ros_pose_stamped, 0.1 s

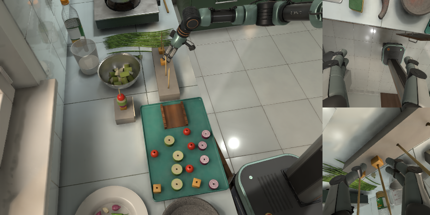R 525 -593 102, 36 -12 -93, 65 75 16, 43, tips 0 -30 145, 12 29 147, -12 29 147. L 412 361 278, 0 0 -100, 0 -100 0, 126, tips 0 75 145, 12 -74 147, -12 -74 147. Base. Camera 768 300 1014, -12 -55 -82, -97 25 -3
right_pose: {position: {x: 0.5248, y: -0.5931, z: 0.1021}, orientation: {x: 0.356, y: 0.915, z: 0.012, w: 0.192}}
right_gripper: {position: 0.0426}
right_thumb: {thumb_x: 0.0000, thumb_y: -0.0305, thumb_z: 0.1452}
right_index: {index_x: 0.0115, index_y: 0.0291, index_z: 0.1467}
right_middle: {middle_x: -0.0115, middle_y: 0.0293, middle_z: 0.1466}
left_pose: {position: {x: 0.4116, y: 0.3612, z: 0.2779}, orientation: {x: -1.000, y: 0.000, z: 0.001, w: 0.000}}
left_gripper: {position: 0.1261}
left_thumb: {thumb_x: 0.0000, thumb_y: 0.0751, thumb_z: 0.1454}
left_index: {index_x: 0.0115, index_y: -0.0741, index_z: 0.1465}
left_middle: {middle_x: -0.0115, middle_y: -0.0741, middle_z: 0.1465}
base: {forward: 0.0000, left: 0.0000, turn_left: 0.000}

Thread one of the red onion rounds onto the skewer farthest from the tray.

right_pose: {position: {x: 0.5011, y: -0.5676, z: 0.1068}, orientation: {x: 0.328, y: 0.926, z: 0.015, w: 0.187}}
right_gripper: {position: 0.0424}
right_thumb: {thumb_x: 0.0000, thumb_y: -0.0305, thumb_z: 0.1450}
right_index: {index_x: 0.0115, index_y: 0.0289, index_z: 0.1466}
right_middle: {middle_x: -0.0115, middle_y: 0.0295, middle_z: 0.1465}
left_pose: {position: {x: 0.4111, y: 0.3610, z: 0.2782}, orientation: {x: -1.000, y: 0.000, z: 0.001, w: -0.001}}
base: {forward: -0.0001, left: -0.0001, turn_left: 0.000}
